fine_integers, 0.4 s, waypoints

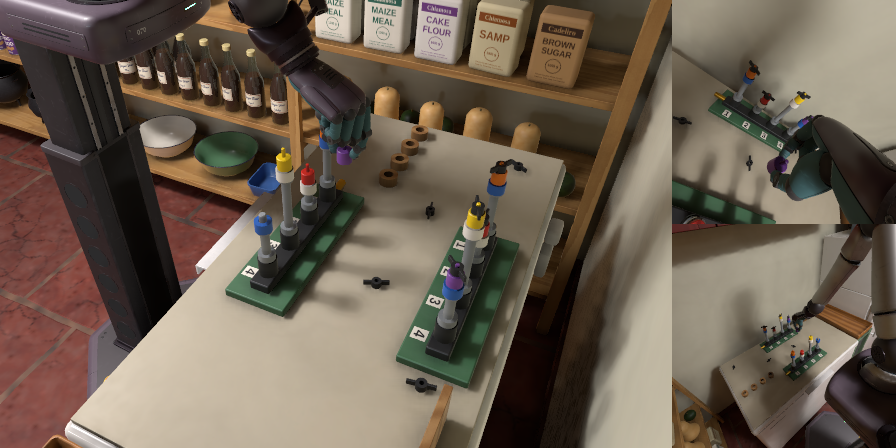R 531 -43 255, 3 0 -100, 100 -2 3, 8, tips 15 31 125, 15 64 125, 6 45 63, -10 42 56, -22 41 51. Base. Camera 870 -681 739, -36 66 -66, 88 48 0
53138,-4255,25485,22280,21847,369,811,1526,3144,12451,1506,6415,12525,647,4496,6307,-1042,4209,5621,-2170,4113,5144,0,0,0

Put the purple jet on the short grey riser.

45955,-12766,23424,24452,19353,340,0,1612,4142,12179,1677,5457,12260,644,4505,6310,-1014,4195,5643,-2107,4063,5213,-16,0,0
